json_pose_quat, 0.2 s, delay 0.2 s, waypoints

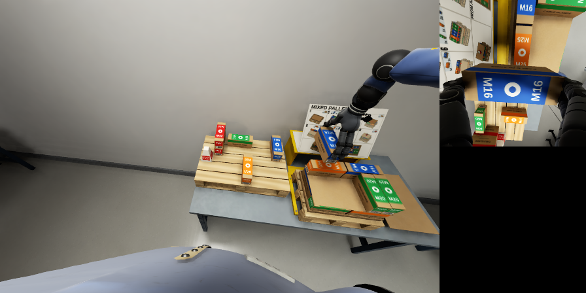R 745 -424 429, 1 1 -100, -100 -8 -1, 152, tips 0 -99 172, 15 98 173, -15 98 173. Base. Camera 133 7 995, 63 13 -77, 20 -98 -1
{"arm": {"position": [0.745, -0.424, 0.429], "rotation": [0.007, -0.735, 0.678, -0.003], "gripper": 0.152, "thumb": [0.000, -0.099, 0.172], "index": [0.015, 0.098, 0.173], "middle": [-0.015, 0.098, 0.173]}, "base": [0.000, 0.000, 0.000]}

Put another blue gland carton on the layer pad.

{"arm": {"position": [0.678, -0.498, 0.409], "rotation": [0.004, -0.738, 0.675, -0.001], "thumb": [0.000, -0.084, 0.178], "index": [0.015, 0.085, 0.178], "middle": [-0.015, 0.087, 0.178]}}
